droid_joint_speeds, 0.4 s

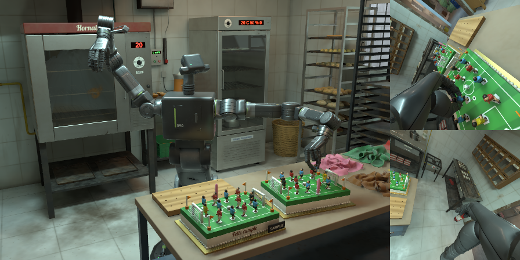R joints 1 142 38 72 -50 90 -165, 375 -333 591, 0 0 -100, 100 0 0, 96, tips 15 -12 123, 21 106 124, 4 106 125, -13 107 122, -28 104 102. L joints 131 91 -125 66 126 -76 -99, 394 622 153, 29 14 -95, -43 90 0, 7, tips 15 -34 124, 25 -55 126, 6 -56 125, -10 -43 56, -22 -42 51. Torso joints 292. Base. Camera 1995 283 756, -96 -12 -26, -12 99 -1

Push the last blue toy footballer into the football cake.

[0.00, 0.00, 0.00, 0.00, 0.00, 0.00, 0.00, 0.00, 0.000, 0.000, 0.000, 0.000, 0.000, 0.000, 0.000, 0.000, 0.000, 0.000, 0.000, 0.000, 0.000, 0.000, 0.000, -0.03, 0.00, -0.02, -0.01, 0.03, 0.03, -0.03, 1.00, 0.000, 0.000, 0.000, 0.000, 0.000, 0.000, 0.000, 0.000, 0.000, 0.000, 0.000, 0.000, 0.000, 0.000, 0.000, 0.000, 0.000, 0.000, 0.000]
